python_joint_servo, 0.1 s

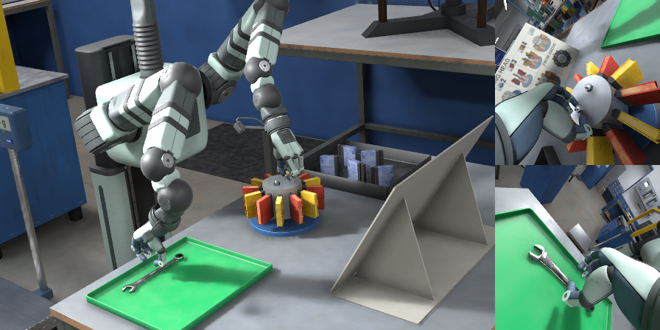R joints 120 -9 -53 100 -59 -60 -173, 355 -365 30, 1 1 -100, -100 4 -1, 15, tips 14 20 91, 14 59 91, 6 37 62, -8 34 55. L joints 141 11 50 120 36 5 -10, 457 10 102, 0 1 -100, -90 44 1, 12, tips 14 -22 91, 14 -57 91, 5 -36 62, -9 -34 56. Torso joints 597. Base. Camera 1416 -1276 784, -60 71 -37, 79 61 -9
right.servo_j([2.097, -0.163, -0.920, 1.749, -1.024, -1.045, -3.022])
right.gripper.move(0.015)
right.move_thumb(0.014, 0.020, 0.091)
right.move_index(0.014, 0.059, 0.091)
right.move_middle(0.006, 0.037, 0.062)
right.move_ring(-0.008, 0.034, 0.055)
left.servo_j([2.468, 0.195, 0.865, 2.099, 0.621, 0.087, -0.181])
left.gripper.move(0.012)
left.move_thumb(0.014, -0.022, 0.091)
left.move_index(0.014, -0.057, 0.091)
left.move_middle(0.005, -0.036, 0.062)
left.move_ring(-0.009, -0.034, 0.056)
torso.move(0.597)
base.move(0.000, 0.000, 0.000)

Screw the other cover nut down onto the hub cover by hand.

left.servo_j([2.505, -0.038, 0.930, 2.032, 0.896, -0.008, 0.426])
left.move_thumb(0.014, -0.022, 0.090)
left.move_middle(0.005, -0.037, 0.061)
left.move_ring(-0.009, -0.034, 0.055)
